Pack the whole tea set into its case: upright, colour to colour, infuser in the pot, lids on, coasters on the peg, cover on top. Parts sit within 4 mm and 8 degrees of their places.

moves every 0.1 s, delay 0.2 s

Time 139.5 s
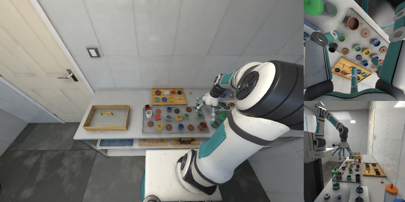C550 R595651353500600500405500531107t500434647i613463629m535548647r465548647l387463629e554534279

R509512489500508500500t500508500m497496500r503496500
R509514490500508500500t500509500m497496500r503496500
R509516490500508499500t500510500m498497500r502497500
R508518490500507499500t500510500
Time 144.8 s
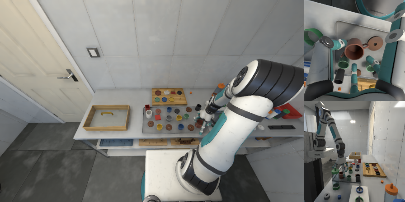C550 R600688348500600500426500567071t500456647i612463629m526535647r474535647l388463629e567543298

R500506499
hold
hold
Rt500502500m498498500r502498500
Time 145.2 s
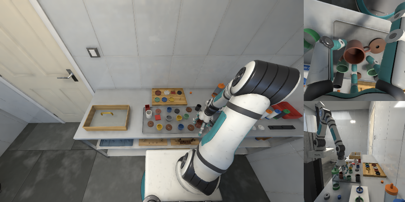C550 R600693348500600500425500566071t500456647i612463630m526535647r474535647l388463629e569545300

Rt500505500m496495500r504495500
Rt500509500
Rt500505500m496495500r504495500
Rt500505500m496495500r504495500
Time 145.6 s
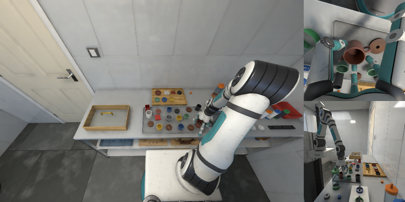C550 R600693348500600500425500566064t500459647i612463630m524532647r476532647l388463629e569545300

Rt500501499m499498499r502498499
Rt500508497i499501501m496495497r504495497l501501501
Rt500514495i496501504m493491495r507491495l504501504
Rt500517494i494502505m491489495r509488495l506502505
Ri494502505l506502505
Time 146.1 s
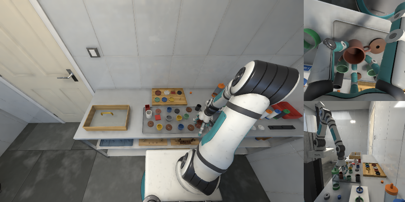C550 R600693348500600500425500567056t500464646i612464630m522529647r479529647l388464630e569545300

Ri494502505m491488495r509488495l506502505
Ri494502505l506502505
R500497499i494502505l506502505
R499488501500501500500i494502504l506502504
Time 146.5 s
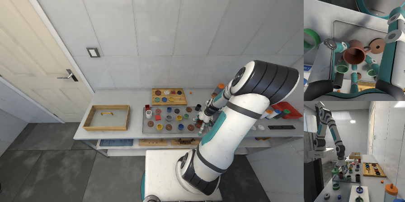C550 R600693348500600500425500567054t500466646i606466635m521529646r479529646l394466635e569545300

R496477504
R485474515500503500500
R474477527500505500500t500515494i497501502l503501502
R467484536500506500500i495502503l505502503
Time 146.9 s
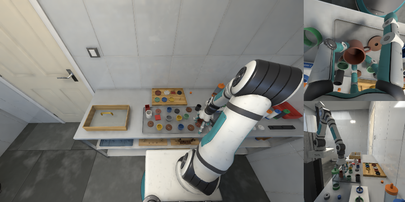C550 R599688349500600500426500567054t500466646i599468640m521528646r479529646l401468640e567543297

R465490540500507500500
R465496540500508501500
R465498540500508501500
R464499540500507500500i498500501m491489495l502500501
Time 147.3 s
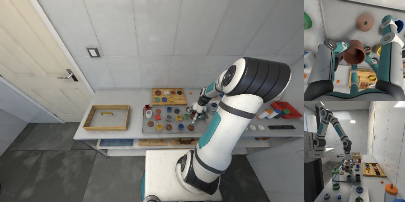C550 R587681363501600500432501574054t500466646i595469643m521528646r479529646l405469643e560543300

R464499540501507500500
R464499540501508501500
R464499540501508501500
R464500540501507500500
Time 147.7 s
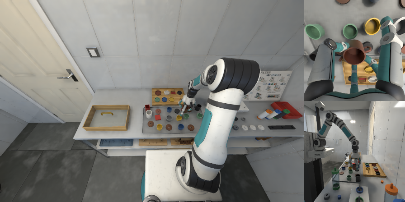C550 R571681381501600500441501581054t500466646i593470644m521528646r479529646l407470644e554548310

R464500540501507500500
R465499540501507501500
R465499540500507501500
R465500540500507500500
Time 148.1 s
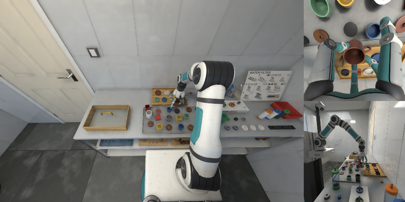C550 R556681400501600500451501587054t500466646i592470644m521528646r479529646l408470644e548555320

R464501540501508500500
R464500540501508501500
R465500539501507501500
R467501538501507500500
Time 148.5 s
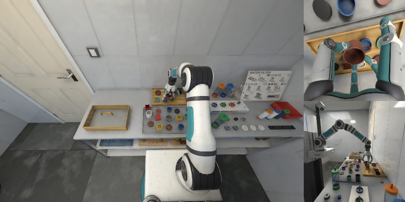C550 R540681418501600499461501592054t500466646i592470644m521528646r479529646l408470644e542567330

R469501536501506500500
R474501530501505501500
R479501524501505501500
R486500516
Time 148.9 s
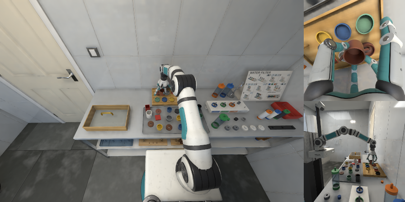C550 R525682435501600499471501596054t500466646i592470644m521528646r479529646l408470644e535584340

R492500509501502500500
R498500504
R500500501
hold
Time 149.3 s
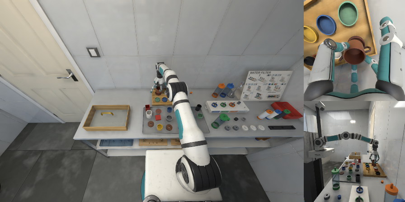C550 R519683443500600500476500597054t500466646i592470644m521528646r479529646l408470644e532598344

hold
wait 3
R502498499
hold
hold
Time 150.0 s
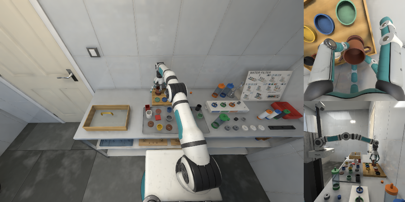C550 R518683444500600500477500597054t500466646i592470644m521528646r479529646l408470644e532599344

R501499498
hold
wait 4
R500501498
R499504497
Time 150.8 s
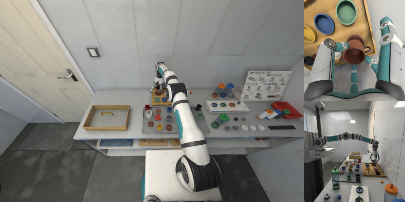C550 R518683444500600500477500597054t500466646i592470644m521528646r479529646l408470644e532599344

R499505498
R500505498
R501507498
R501508498
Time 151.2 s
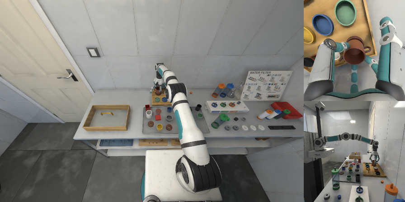C550 R518685443500600500477500597054t500466646i592470644m521529646r479529646l408470644e532599344

R501508499
R501507499
R501505499
R501502499
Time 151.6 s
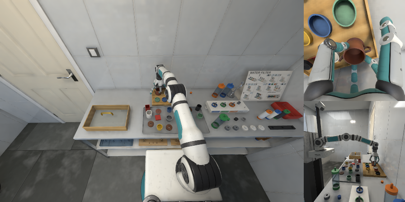C550 R518690443500600500477500597054t500466646i592470644m521528646r479529646l408470644e531601345

hold
R501499498
hold
hold
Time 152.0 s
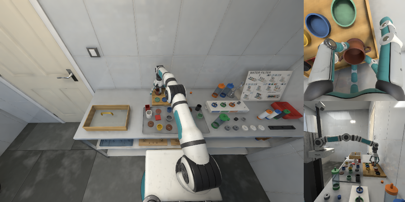C550 R518691443500600500477500597054t500466646i592470644m521528646r479529646l408470644e531603345

Rt500512495m494492497r507491496
Rt500504499m498497499r503497499
Rt500499500m500501500r500501500
hold
Rt500499500m500501500r499500500
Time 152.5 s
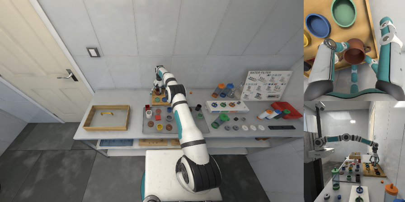C550 R518691443500600500477500597055t500465646i592470644m521529646r479529647l408470644e531602345

Rt500499500r499500500
Rt500497500m502502500r498502500
Rt500495500i507498496m503504500r497504500l493498496
Ri512496492l488496492
Ri516495489r499502500l484495489
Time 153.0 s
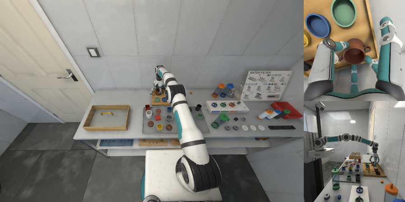C550 R518691443500600500477500597059t500463646i592470644m522531647r477531647l408470644e531602345

Ri514496490l486496490
Ri510497492l490497492
hold
Ri503499497l497499497
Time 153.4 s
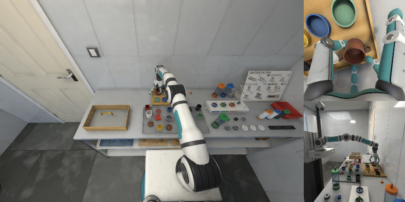C550 R518691443500600500477500597067t500459646i607465634m525534647r475534647l393465634e531602345

R501497499
R501488498
R500479497i502499498l498499498
R496480490500503500500i503499497
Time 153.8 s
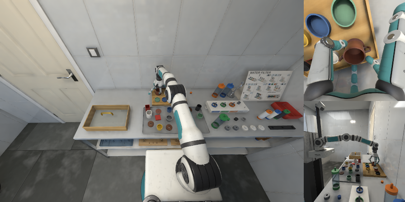C550 R518691443500600500477500597067t500459646i611464631m525534647r475534647l389464631e531602345

R492488481500506500500t500501500i502499498m499498500r502498500
R488493473500508500500t500504500m497496500r504496500l499500499
R485494466500510500500r503496500
R482495460500512500500t500501500i501500499m500499500r501499500
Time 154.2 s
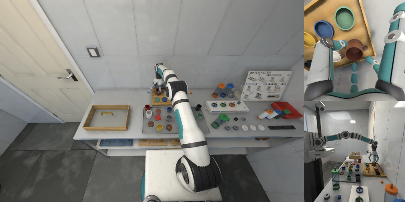C550 R516684439500600500481500598067t500459646i612464630m525534647r475534647l388463629e531592342

R480495456500513500500t500504499i500501500m497496499r503496499l500500499
R479496453499514501500t500501500i501500499m499499500r501499500l498499498
R478497452499515501500t500502499m498498499r502497499l498499498
R478499452500515500500t500506498i500499500m497495498r503495498l499500499
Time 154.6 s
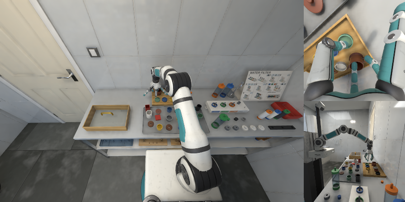C550 R508682424501600501498499600059t500462646i611464631m523531647r478530647l389464631e527574333

R478499453500514500500t500500501i503499497m500500501r499500500l498499498
R479500455499514500500m501501501
R482501460499513500500i503499497r498503501l497499497
R487502470499509500500
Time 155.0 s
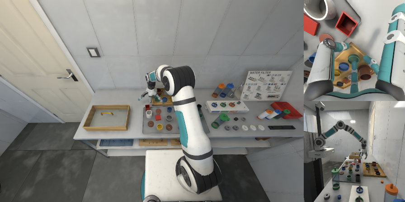C550 R497682403500600501520499598050t500467645i610464632m520527645r481526645l390464632e523561323

R492502481500505501500l499500499
R496502490500503501500
R499501495
hold
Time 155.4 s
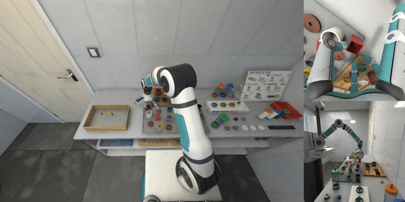C550 R491683390500600500534499594056t500464647i611464631m521529647r479529646l388464630e520556317

hold
R501499499
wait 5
R500505499
R499510500
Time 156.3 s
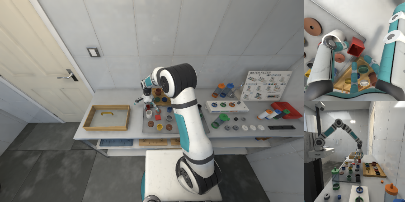C550 R490684389500600500535500594056t500464647i611464631m522529647r479529646l389464631e520556316

R499513500500499500500
R500513500
R501509499
R501506499
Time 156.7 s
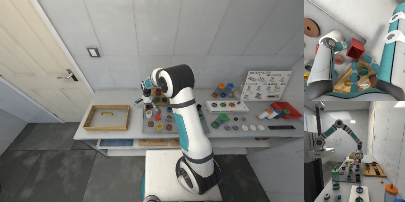C550 R490688390500600500535500594056t500464647i611464631m522529647r479529646l389464631e519558318

hold
R501500499
Rt500503500m499499500r501499500
Rt500506500m497496500r503496500
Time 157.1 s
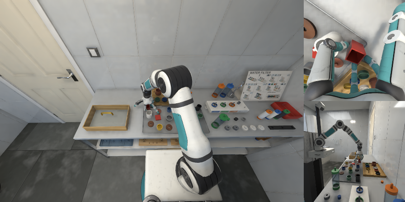C550 R489691390500600500534500594056t500464647i611464631m522529647r479529646l389464631e518560320

Rt500506500m495493500r505493500
Rt500506500m496494500r506492500
Rt500506500m497496500r503496500
Rt500501500m499499500r500499500
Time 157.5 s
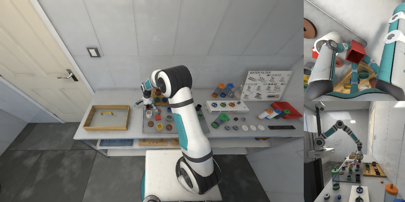C550 R490691389500600500535500594046t500469647i611464631m519525647r482525647l389464631e519560320

Rt500507497i500500499m496495497r502497498l500500499
Rt500512494i497501503m493490495r506492496l503501502
Ri494502505r507492495l506502505
Rt500514493i494502505m492488494r508491495l506502505
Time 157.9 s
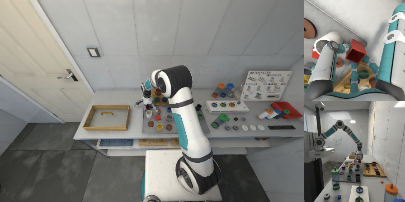C550 R490691389500600500535500594041t500472647i610464631m517524647r483522646l390464632e519560320

Rt500514493i494502505m491488493l504501503
Ri494502505l502501502
R501497499m490487493
R503488501i497501502r508492495l501500500
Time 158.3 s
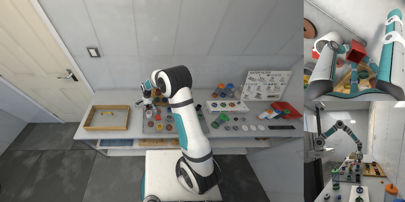C550 R490691389500600500535500594038t500473646i604466637m517523646r484521646l399467639e519560320

R508479505500501500500
R522479515m491487493l502500501
R535485525500502500500i498501501l504502503
R542491531500502500500i497501502l505502503
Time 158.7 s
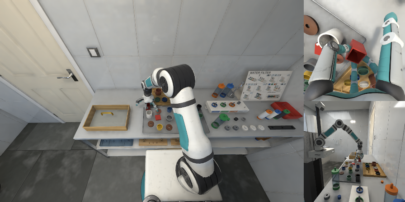C550 R492686391500600500535500594038t500473646i600468640m517523646r484521645l401468640e520558318

R544494534500502500500
R545495534500502500500i497501502r508493495l501500500
R545496533500502500500l502500501
R545497533500502500500i499500500l503501501
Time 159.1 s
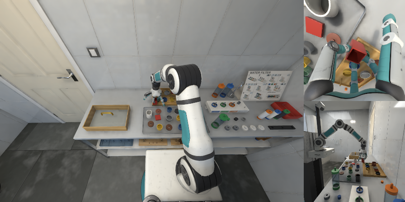C550 R510682405500600500538500593038t500473646i597468642m517523646r484521645l406469643e528560323

R545498534501503499500
R545499534501503499500i499500500r508493496
R544499533i497501501l503501501
R544499533500502500500
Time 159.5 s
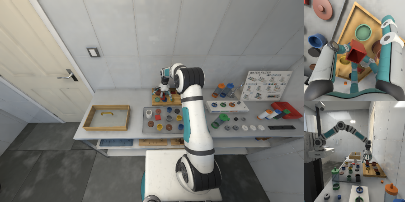C550 R529681420500600500542500591038t500473646i595469642m518523646r485521645l409470644e536567330

R544499533501503500500i496501502m490488493
R542499532i496501502
R538499529501502500500
R528499520
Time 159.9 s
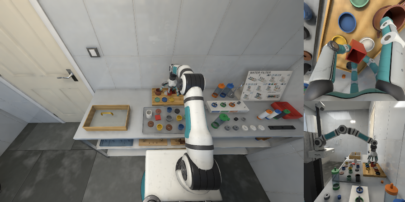C550 R549681434500600500545500590038t500473646i592470644m517523646r485521645l411471645e545580338

R517499511
R508498505
R504499502m490487493r509494496
hold
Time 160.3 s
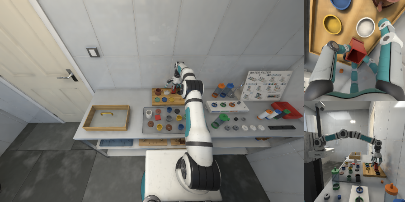C550 R559682442500600500546500589038t500473646i589471645m517523646r485521645l411471645e550593343

hold
hold
hold
hold
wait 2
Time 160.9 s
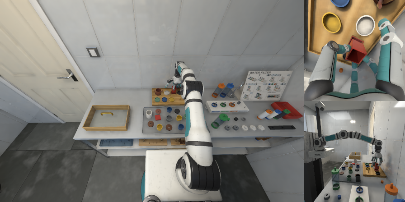C550 R560682443500600500546500589038t500473646i589471645m518523646r485522646l411471645e551595344

R500499499
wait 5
Rt501513494m489487492r509494495
hold
hold
R501502499
R502505499500499500500
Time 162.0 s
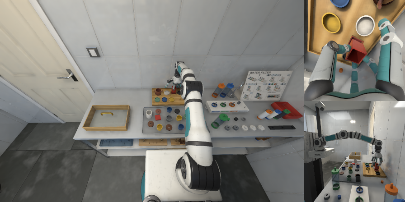C550 R559682443500600500546500589038t500473646i589471645m518523646r485522645l411471645e551595344

R502506499
R501505499
R500507499
R500509498
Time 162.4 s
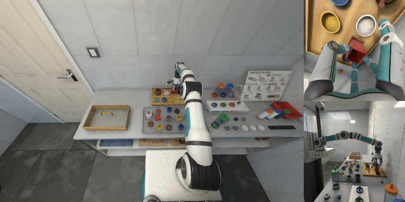C550 R560684443500600500545500589038t500473646i589471645m518523646r485522645l411471645e551596344

R500509498
R501507499t501513494m488487492r509494496
R501505499
R501502499
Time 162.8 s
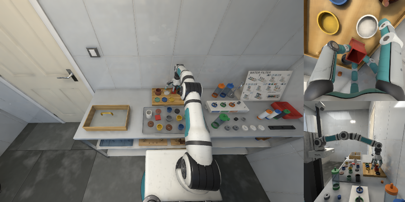C550 R560688443500600500545500589038t500473646i589471645m518523646r485522645l411471645e551598344

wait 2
Rt500506497m493493496r504497498
Rt500499500m500499500r500499500
Rm500501500r500501500
Rm501501500r500501500
Rt500500499r500502500
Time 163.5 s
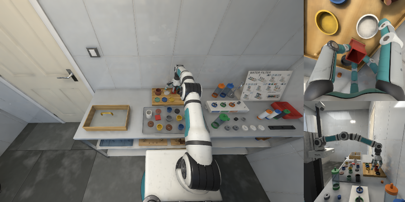C550 R560689443500600500545500589040t500472646i589471645m518524646r484522646l411471645e551599345

Rt500499500m501501500
Rt500496500m502503500r498504500
Rt500495500
Rt500497500
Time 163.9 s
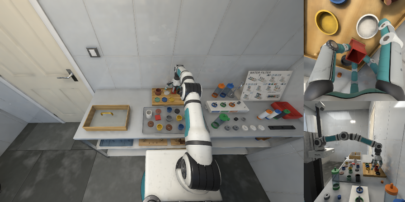C550 R560689443500600500545500589043t500471646i589471645m519525647r484523646l411471645e551599345

Rt500498500i510497495r498502500l490497495
Ri513496492l487496492
Rt500499501i517495489r498501501l483495490
Ri515495489l485495489
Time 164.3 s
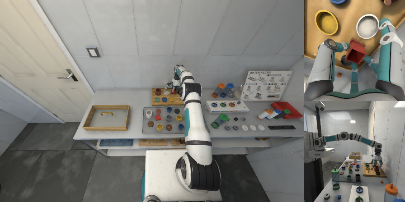C550 R560689443500600500545500589050t500467646i593469643m521528647r482527646l407470643e551599345

Rr499501501l489496491
R500493498t500496500i507498494m502503500r497504500l493498494
R500483498t500495500m502504500r497504500
R496478495m502504500
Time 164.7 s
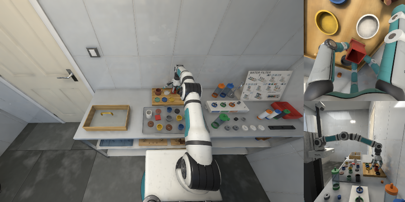C550 R560689443500600500545500589052t500466647i610464632m521528647r480528647l391464632e551599345

R489484486500499500500
R481490477500497500500t500499500
R475493470500497500500i501500499
R470494466500496500500
